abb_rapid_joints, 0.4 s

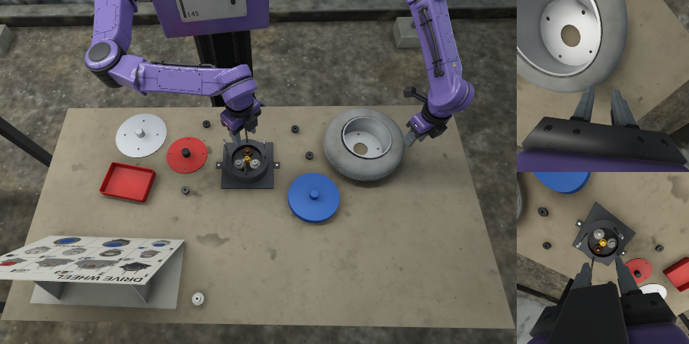R joints 86 7 99 79 -55 -120 74, 497 51 197, 0 0 -100, 61 -79 0, 46. L joints 126 51 14 66 -26 -73 29, 532 550 126, 0 0 -100, -33 94 0, 32. Torso joints 729. Base. Camera 968 67 957, -42 1 -91, 11 99 -3
T_ROB_R: MoveAbsJ [85.6,7.3,98.7,78.8,-55.0,-119.8,73.7], vmax, fine, tool0;
T_ROB_R: g_MoveTo 45.6;
T_ROB_L: MoveAbsJ [126.4,51.2,13.8,66.4,-26.1,-73.4,28.5], vmax, fine, tool0;
T_ROB_L: g_MoveTo 32.1;
Set_torso [729.4];
Set_base [0.0,0.0,0.0];

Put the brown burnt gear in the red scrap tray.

T_ROB_R: MoveAbsJ [88.7,7.7,94.9,78.8,-53.6,-115.7,91.8], vmax, fine, tool0;
T_ROB_R: g_MoveTo 28.6;
